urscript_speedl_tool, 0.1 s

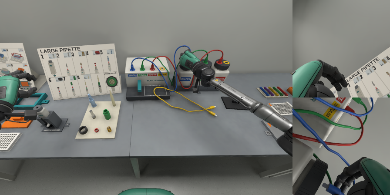R 237 333 630, 38 5 92, -92 -8 39, 8, tips 15 33 125, 24 57 126, 6 55 126, -10 43 56, -22 42 51. L -452 312 365, -17 57 81, 11 82 -56, 23, tips 15 -28 124, 24 -65 125, 7 -66 125, -10 -41 66, -22 -40 59. Base. Head 0 43. Camera 566, 0 73 68, 100 0 0

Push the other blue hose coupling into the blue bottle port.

speedl(in_tool([0.048, -0.003, 0.003, 0.01, 0.05, -0.12]), a=5) # right
rq_move(255) # right
set_thumb([0.000, 0.000, 0.000]) # right
set_index([0.000, 0.000, 0.000]) # right
set_middle([0.000, 0.000, 0.000]) # right
set_ring([0.000, 0.000, 0.000]) # right
set_little([0.000, 0.000, 0.000]) # right
speedl(in_tool([0.000, 0.000, 0.000, 0.00, 0.00, 0.00]), a=5) # left
rq_move(194) # left
set_thumb([0.000, 0.000, 0.000]) # left
set_index([0.000, 0.000, 0.000]) # left
set_middle([0.000, 0.000, 0.000]) # left
set_ring([0.000, 0.000, 0.000]) # left
set_little([0.000, 0.000, 0.000]) # left
set_base([0.000, 0.000, 0.00])
set_head([0.00, 0.00])
